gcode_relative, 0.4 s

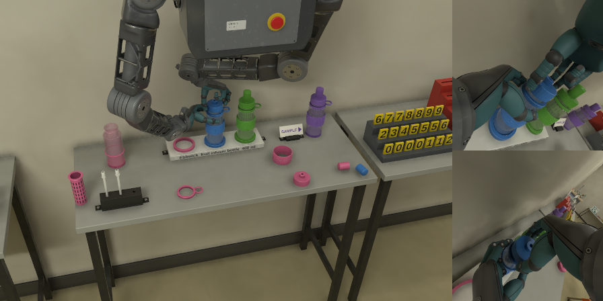R 325 8 197, -3 -2 -100, 36 -93 1, 68, tips 16 7 125, 24 90 125, 6 90 125, -10 41 57. L 326 8 145, 2 -95 -31, -100 -2 0, 60, tips 15 -10 124, 23 -84 125, 7 -85 125, -10 -44 56. Base. Camera -1210 346 1213, 76 -19 -62, -23 -97 1

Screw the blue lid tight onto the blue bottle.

T1 G91 G1 X0.5 Y-0.4 Z0.1 A0.1 B0.0 C32.1 S71.2
T1 M100 (index) 0.3 -2.8 0.1
T1 M100 (middle) 0.0 -1.6 0.0
T1 M100 (ring) 0.1 -1.1 5.2
T2 G91 G1 X0.0 Y0.0 Z0.0 A0.0 B0.0 C0.0 S45.0
